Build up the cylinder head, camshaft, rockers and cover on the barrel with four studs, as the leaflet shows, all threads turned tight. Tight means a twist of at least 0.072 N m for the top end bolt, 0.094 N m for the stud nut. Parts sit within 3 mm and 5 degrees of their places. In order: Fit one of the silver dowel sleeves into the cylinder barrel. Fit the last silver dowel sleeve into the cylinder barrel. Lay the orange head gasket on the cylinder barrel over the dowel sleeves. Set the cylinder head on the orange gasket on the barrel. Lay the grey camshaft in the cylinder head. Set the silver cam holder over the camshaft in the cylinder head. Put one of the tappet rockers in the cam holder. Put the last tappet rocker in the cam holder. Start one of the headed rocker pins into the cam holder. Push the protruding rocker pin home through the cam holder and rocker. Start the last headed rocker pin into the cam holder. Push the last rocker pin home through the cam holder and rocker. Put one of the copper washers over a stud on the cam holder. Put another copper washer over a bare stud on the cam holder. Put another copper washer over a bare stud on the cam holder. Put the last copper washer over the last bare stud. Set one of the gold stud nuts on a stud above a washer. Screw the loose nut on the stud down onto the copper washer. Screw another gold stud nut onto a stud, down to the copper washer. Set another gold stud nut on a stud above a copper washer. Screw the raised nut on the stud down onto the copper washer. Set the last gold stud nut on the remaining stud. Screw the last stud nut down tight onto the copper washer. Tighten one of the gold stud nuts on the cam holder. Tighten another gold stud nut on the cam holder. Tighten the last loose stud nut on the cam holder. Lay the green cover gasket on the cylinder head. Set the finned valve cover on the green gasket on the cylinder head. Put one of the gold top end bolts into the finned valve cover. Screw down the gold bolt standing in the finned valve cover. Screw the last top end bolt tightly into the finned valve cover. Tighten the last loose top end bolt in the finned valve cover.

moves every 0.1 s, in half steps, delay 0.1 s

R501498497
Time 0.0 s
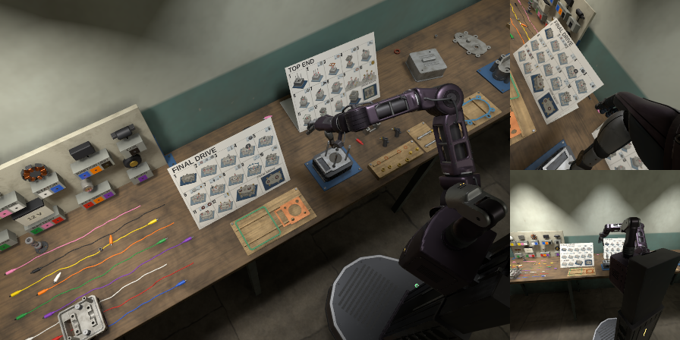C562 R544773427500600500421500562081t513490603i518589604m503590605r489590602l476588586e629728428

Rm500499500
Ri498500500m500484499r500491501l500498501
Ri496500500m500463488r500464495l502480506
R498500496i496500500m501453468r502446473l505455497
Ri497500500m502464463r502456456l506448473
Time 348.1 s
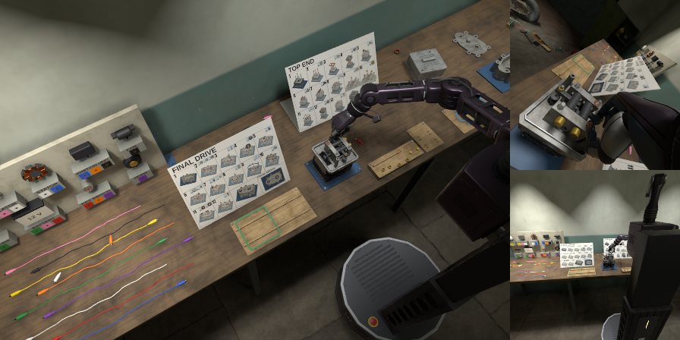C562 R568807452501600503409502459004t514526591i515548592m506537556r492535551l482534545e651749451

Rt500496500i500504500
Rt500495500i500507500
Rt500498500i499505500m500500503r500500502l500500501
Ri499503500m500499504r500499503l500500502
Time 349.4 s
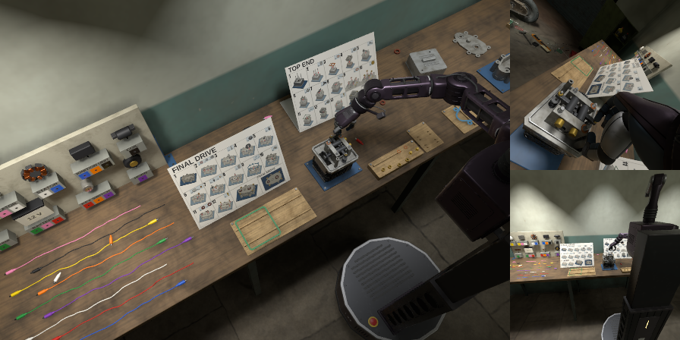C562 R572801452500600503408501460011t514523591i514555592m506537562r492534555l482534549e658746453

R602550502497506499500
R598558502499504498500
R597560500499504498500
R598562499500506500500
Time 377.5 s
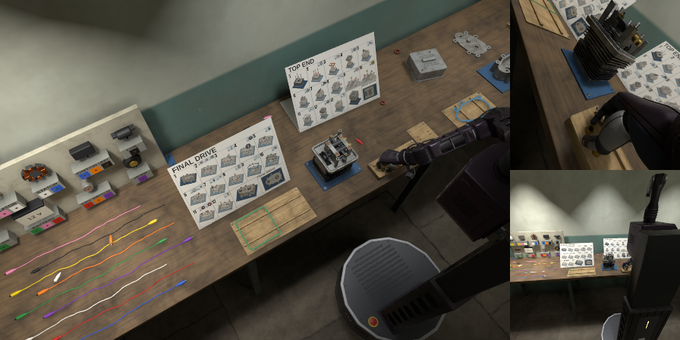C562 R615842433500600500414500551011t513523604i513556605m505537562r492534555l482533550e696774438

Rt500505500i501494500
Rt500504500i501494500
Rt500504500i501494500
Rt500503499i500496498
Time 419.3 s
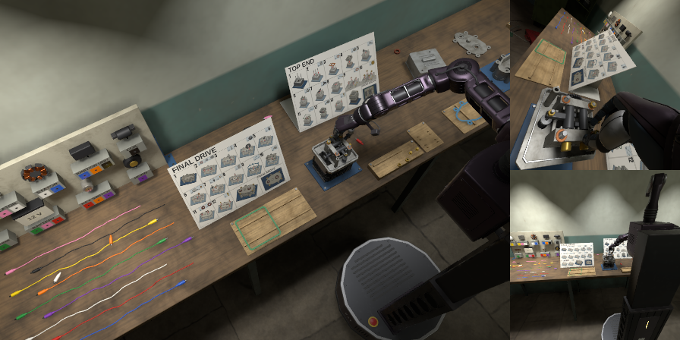C562 R569804447500600500400500504008t513525605i513554605m505537562r492533555l482533550e652733454

R507500537
R491500539t499499500
R476502523
R472500494
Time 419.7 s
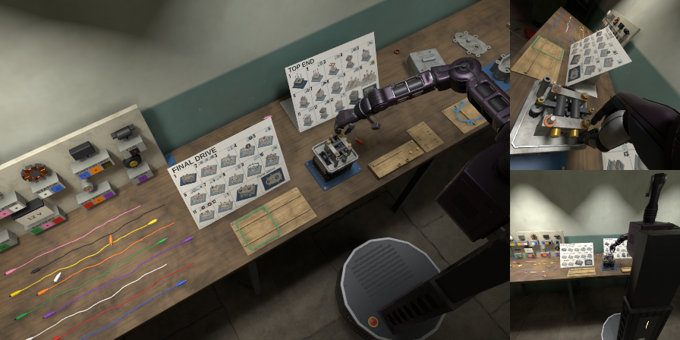C562 R569804454500600500400500504008t513525605i513554606m505537562r492533555l482533550e654733455

R479498468e474494493
R494498458
R509498461
R519498477t506506499
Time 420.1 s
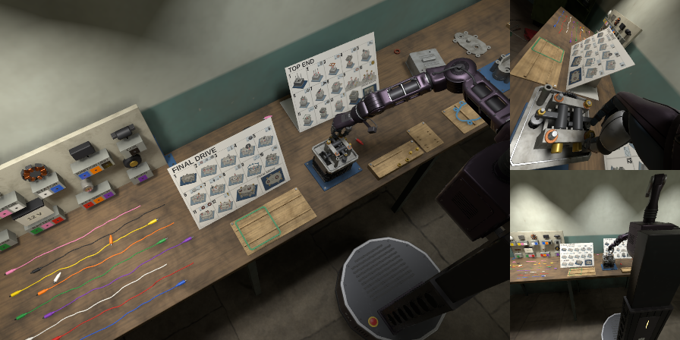C562 R567805449500600500400500504012t509521605i513554605m505537562r492533555l482533550e650732454

R527500500t503503499
R522500520t501501500
R506498538
R489500539
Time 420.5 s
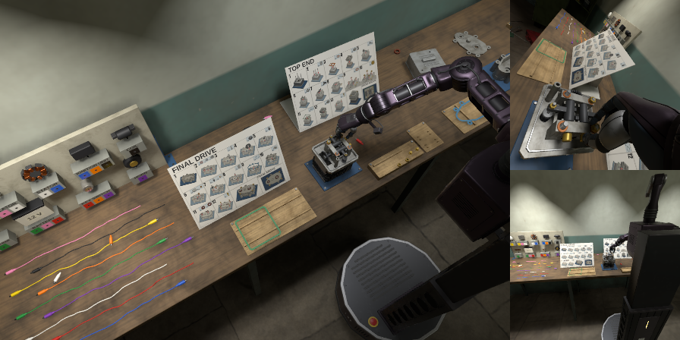C562 R571804449499600499400500504009t513525604i513556606m505537562r492533555l482533550e654732455

R477502525
R472500494e470496490
R479498468
R494498458
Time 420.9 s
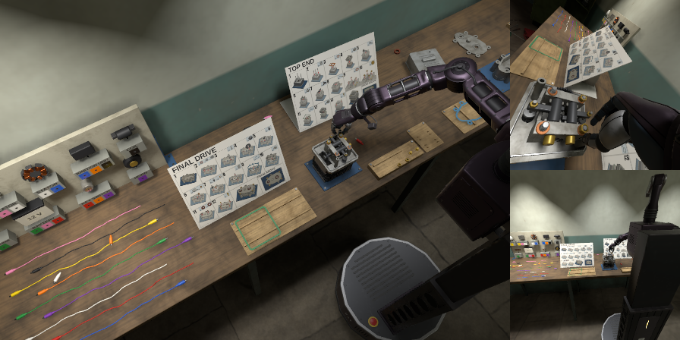C562 R566805453500600500400500504009t512524605i513554605m505537562r492533555l482533550e650732454

R510498459
R519498477t505505499
R525500501
R520500521
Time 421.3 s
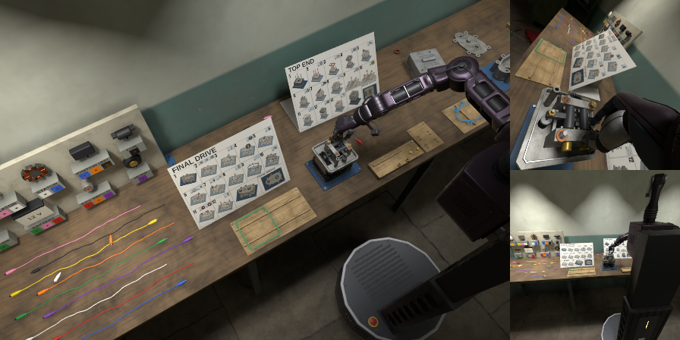C562 R569804447500600500400500505008t513525605i513554605m505537562r492533555l482533550e651731454

R507500537
R491500539
R476500523t500499500
R472500494e470498490
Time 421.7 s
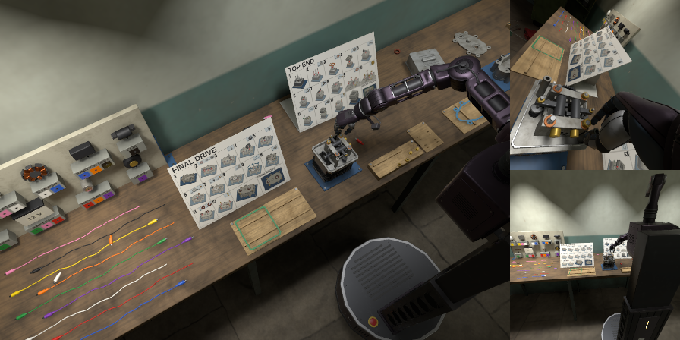C562 R569805454500600500400500504008t513525604i513554606m505537562r492533555l482533550e653731455

R479500468
R494498458
R510498459t503502500
R519498477t505506500
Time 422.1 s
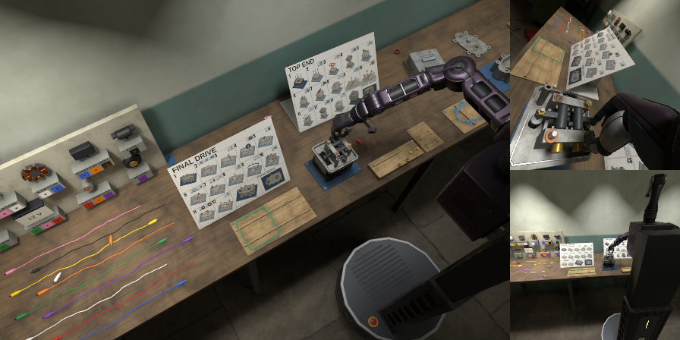C562 R567805449500600500400500504012t510521605i513554605m505537562r492533555l482533550e649730453

R525498501t502503500
R521500523t500501500
R507500537
R491500539
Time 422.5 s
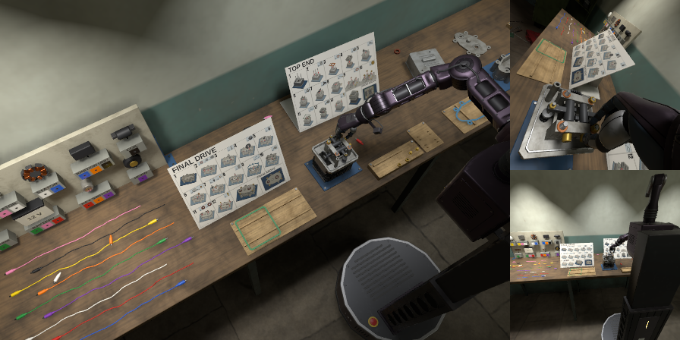C562 R571805449499600499400499504009t513525604i513556606m505537562r492533555l482533550e653730455

R476502528e473498491
R471500497e468500490
R478498466e480496492
R495498455e492494497
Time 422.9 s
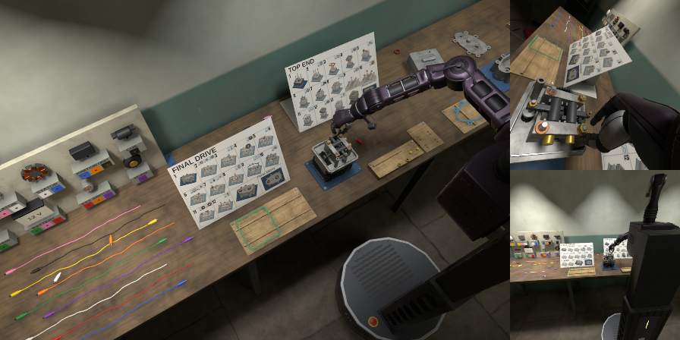C562 R566805453500600500400500505009t511524605i513554605m505537562r492533555l482533550e649729454

R511498461e504494503
R519498477t506506499
R526500502t502502500
R521500523
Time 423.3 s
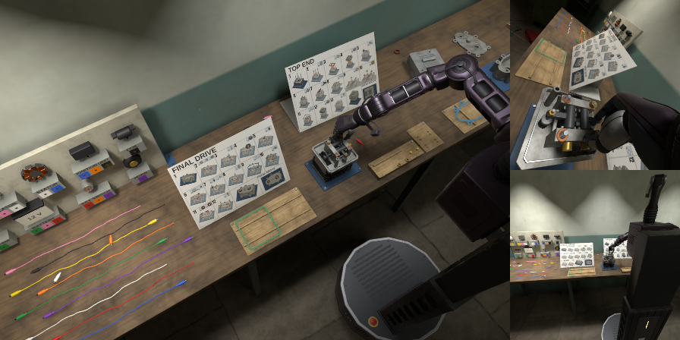C562 R569805447500600500400500504008t513525604i513553605m505537562r492533555l482533550e650728454

R507500537
R491500536
R477500521i500494499
R471500492
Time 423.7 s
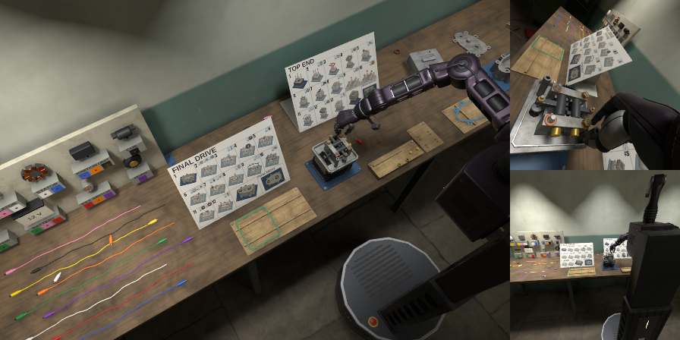C562 R569805454500600500400500504008t513525605i513554606m505537562r492533555l482533550e651728454

R477500469i500499500
R492492466i500501500
R506480481i500501500e512498505
R512478496t505506499
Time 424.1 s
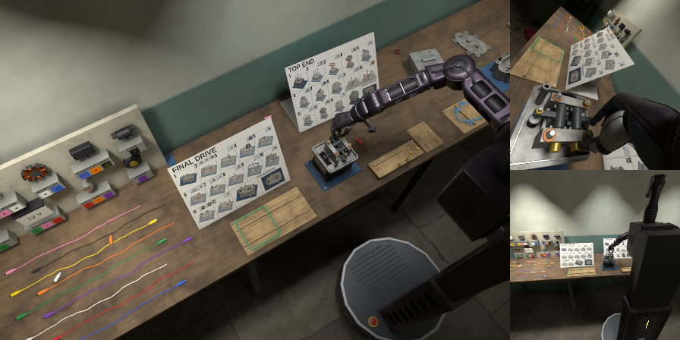C562 R567804450500600500400500504013t510520605i513553605m505537562r492533555l482533550e648728453

R511488503t502505499
R506498504t500501500
hold
hold
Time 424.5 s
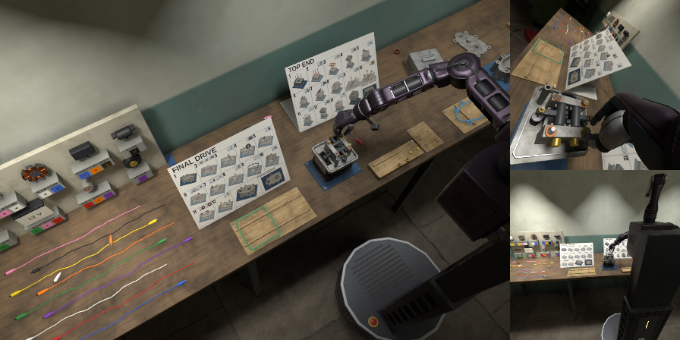C562 R568802451500600500400500504008t513525605i513554605m505537562r492533555l482533550e651728454

R500498496
hold
hold
R534492492502508499500t500498500i500502500
R571490484500516500500
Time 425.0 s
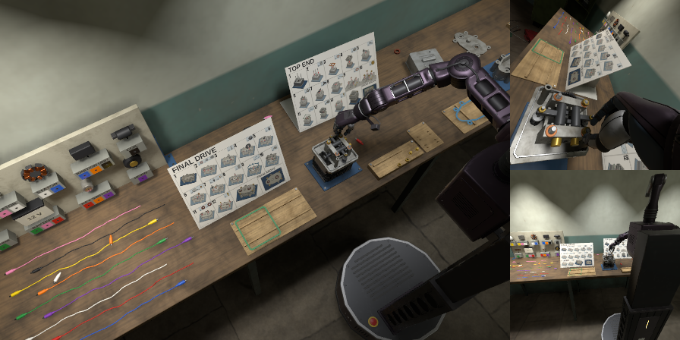C562 R569802450500600500400500505008t513525605i513554605m505537562r492533555l482533550e651727454

R593510479500520500500i500502500
R600540476500522500500
R598558477500522500500
R595562479500522500500
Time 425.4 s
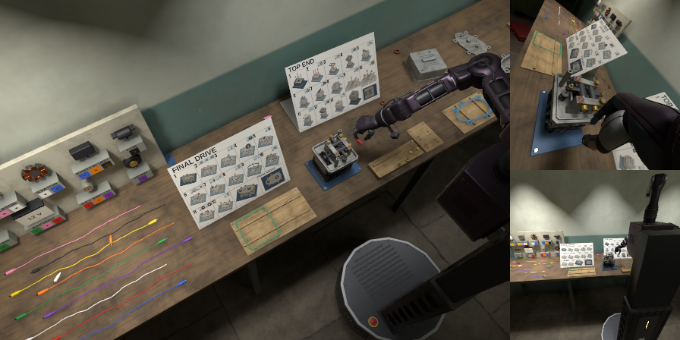C562 R589806446500600500402500521011t513523605i513556605m505537562r492533555l482533550e668732458

R596564478500522500500
R597564479500522500500
R596564480500520500500
R596566478499520498500e579542466
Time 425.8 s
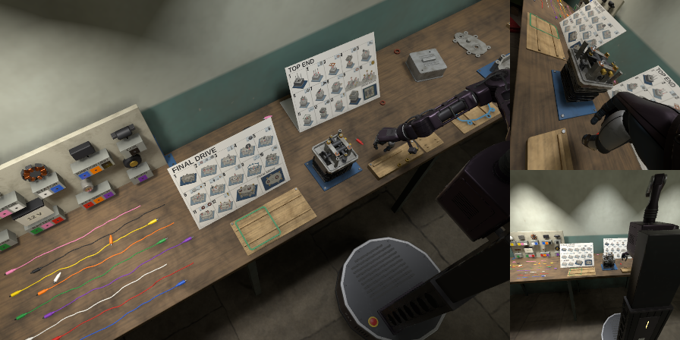C562 R611820442499600500407499537011t513523605i513556605m505537562r492533555l482533550e688746454

R596564478501522497500e575536462
R591560480502520499500e571532459
R554536486500512500500
R517512494
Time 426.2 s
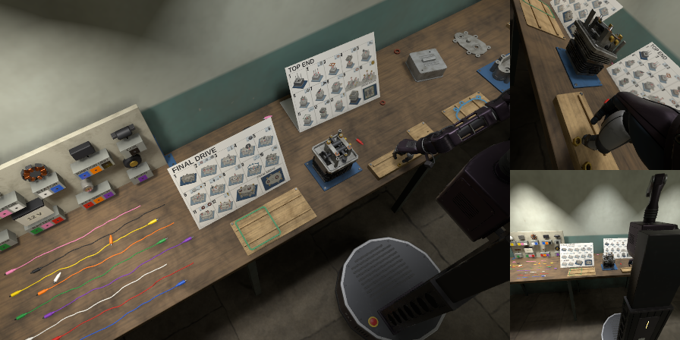C562 R631834438500600500413500550011t513523605i513556605m505537562r492533555l482533550e705755446

hold
hold
hold
R500500500
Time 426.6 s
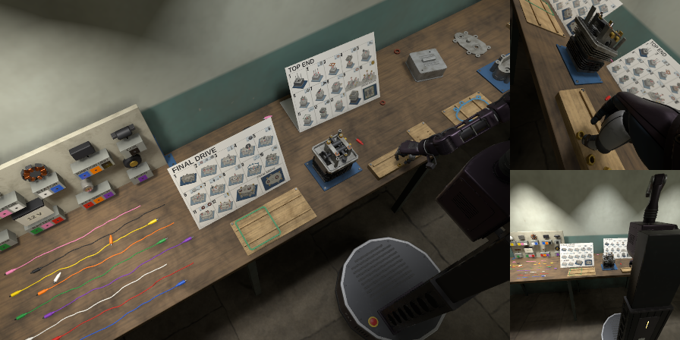C562 R631834438500600500414500551011t513523605i513556605m505537562r492533555l482533550e707756445

hold
R498500501
hold
hold
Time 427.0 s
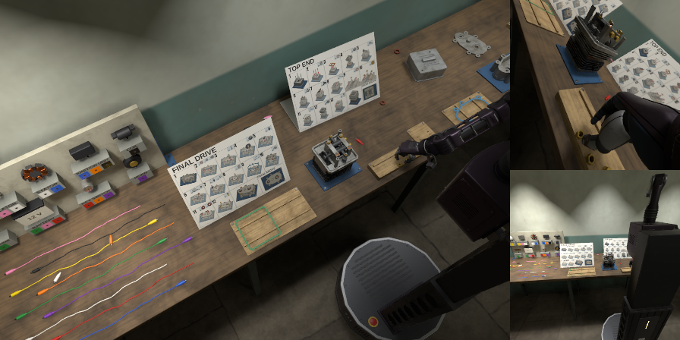C562 R631834438500600500414500551011t513523605i513556605m505537562r492533555l482533550e707756445

hold
R499520498
R499540498
R499538498
R499526498
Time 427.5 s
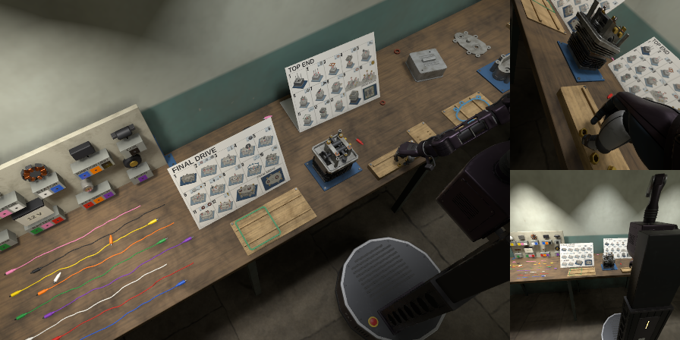C562 R631838438500600500414500551011t513523605i513556605m505537562r492533555l482533550e706758444

R499514498
hold
hold
Rt500507500i500495500
hold
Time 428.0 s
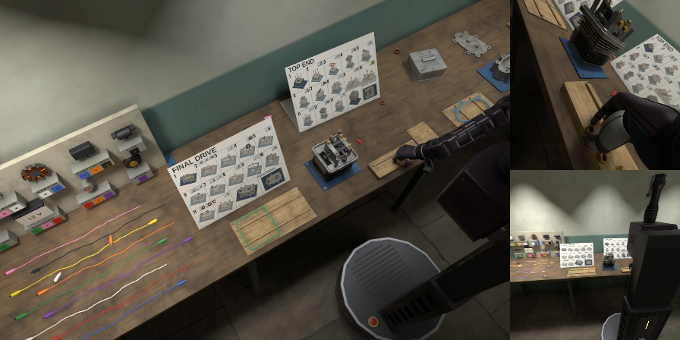C562 R631842438500600500414500551011t513523605i513556605m505537562r492533555l482533550e705760443

Rt500507500i500495500
Rt500506500i501494500
Rt500504499i500496499
Rt500508497i501492497m500500498r500501499l500500499
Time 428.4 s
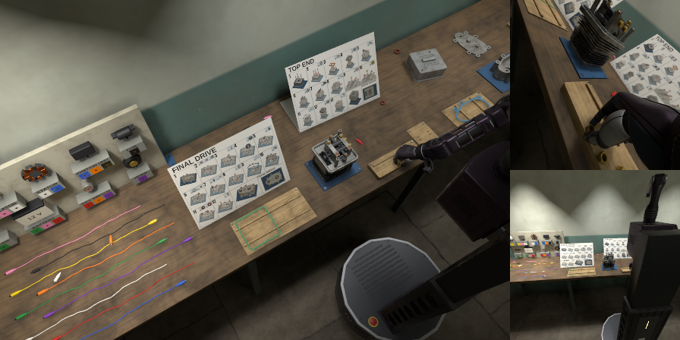C562 R631842438500600500414500551003t513529605i513552606m505537562r492533555l482533550e705760443

Rt501510496i502490496m500500497r500500497l501500498
hold
Rt501511497i501490497m500500497l501501498
Ri501490497r500500498l501500498
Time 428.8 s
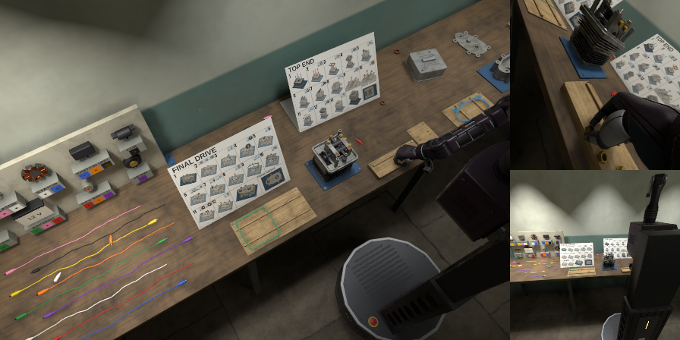C562 R631842438500600500414500551002t512530605i514551605m505537560r492533553l482533548e705760443

R497496499m500500497r500500498l500500498
R497484499
R493466499502498499500m500500497r500500498l500500498
R478438496500494500500e494466519
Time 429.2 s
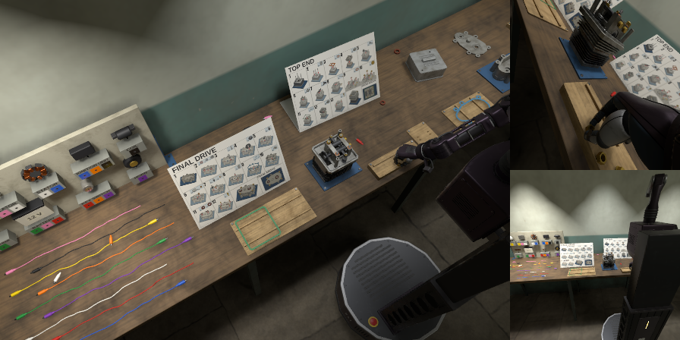C562 R631841438500600500414500551002t512530605i513551605m506537557r492533551l482533546e705760444

R461414495500490500500m500500498r500500498l500501498e483452529
R455404496500488500500m500500498r500501498e481448530
R454404494500486500500e476448528
R453402492500486500500e472444528
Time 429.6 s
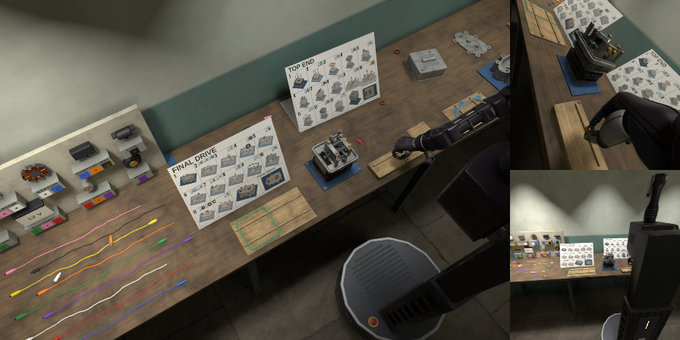C562 R625824438500600500411500545002t512530605i513551605m506537554r492533549l482534544e703751449

R451406492500486500500
R440414493500482500500t502510497m500501499r499501499l500501499
R428424492499480498500
R412440491499476498500
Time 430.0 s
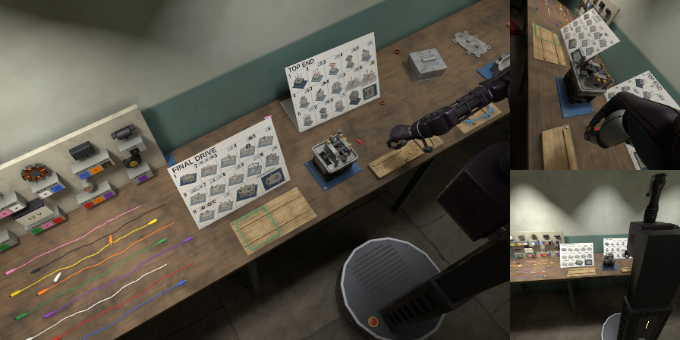C562 R614804436500600500406499534002t512530605i513551605m506538553r492534548l482534543e695739455

R402462489500472500500e407456516
R395480488501470502500
R393492488500470500500
R393502488500468500500r500501500
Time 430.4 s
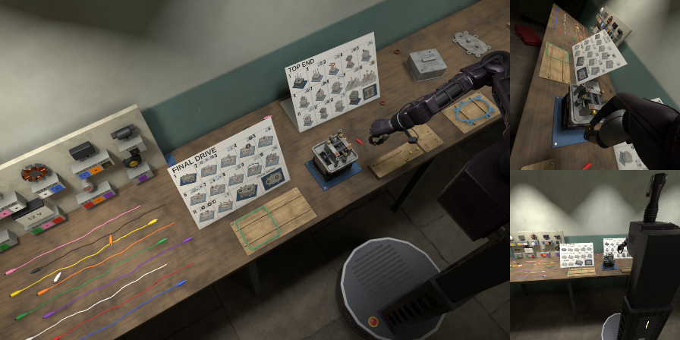C562 R593795435500600500401500515002t513530605i513551605m506538553r491535547l482535543e675730458

R393510488501468502500
R397520488501470502500
R407528489500472500500
R443522493500484500500
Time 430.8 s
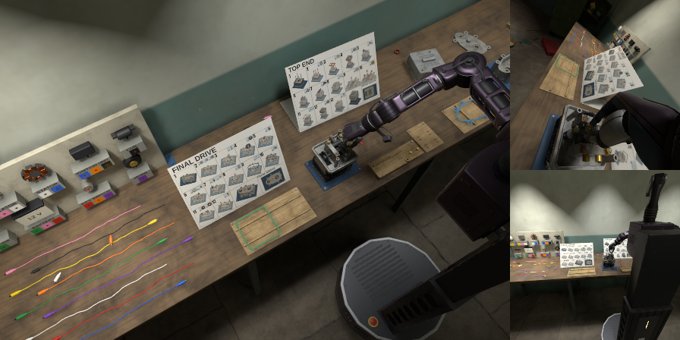C562 R570796432500600500400501491002t513530605i513551605m506538553r491536547l482535543e652728455

hold
R502502499501500502500
hold
hold
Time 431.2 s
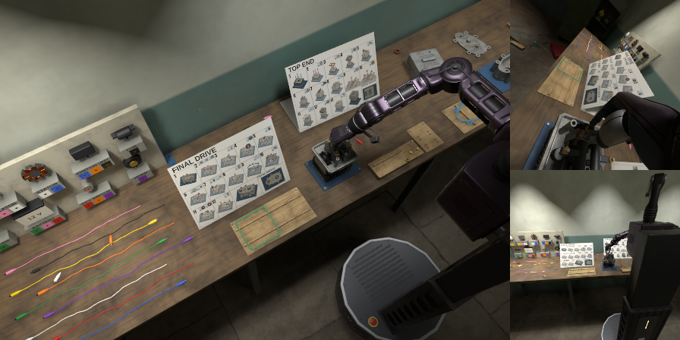C562 R563799432500600500401501484002t513530605i513551605m506538553r491536547l482535543e645729452

R499500498
R499502498
R501510497
R503512496
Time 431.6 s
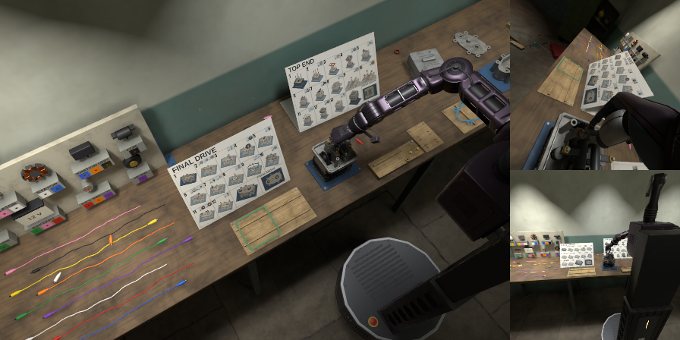C562 R563800432500600500401500484002t513530605i513551605m506538553r491536547l482535543e645729452

hold
hold
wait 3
Rt500510497
hold
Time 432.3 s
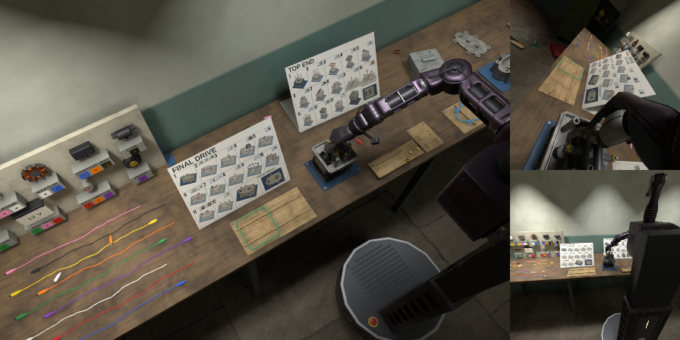C562 R563801432500600500401500484002t513530605i513551605m506538553r491536547l482535543e645731452

hold
R500500496500506500500e503496501
R500504496498516501500e500502500
R501508497498524501500
